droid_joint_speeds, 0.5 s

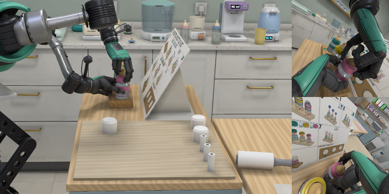R joints 109 32 -114 98 84 -106 151, 476 -190 114, 1 0 -100, 1 -100 0, 44, tips 16 18 124, 24 77 125, 6 76 125, -10 43 56, -22 41 51. L joints 81 -17 -118 81 -164 100 17, 472 -189 65, 80 -48 -36, -52 -86 0, 50, tips 16 -16 124, 24 -80 125, 6 -80 125, -10 -43 55, -22 -42 50. Torso joints 314. Base. Camera -542 -1703 642, 57 76 -32, 80 -59 2

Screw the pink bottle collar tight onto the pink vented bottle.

[0.00, 0.00, 0.00, 0.00, 0.00, 0.00, 0.00, 0.51, -0.007, -0.047, 0.010, 0.002, 0.027, 0.004, 0.000, 0.020, 0.004, 0.000, 0.000, 0.000, 0.000, 0.000, 0.000, 0.00, 0.00, 0.00, 0.00, 0.00, 0.00, 0.00, 0.64, 0.000, 0.000, 0.000, 0.000, 0.000, 0.000, 0.000, 0.000, 0.000, 0.000, 0.000, 0.000, 0.000, 0.000, 0.000, 0.000, 0.000, 0.000, 0.000]
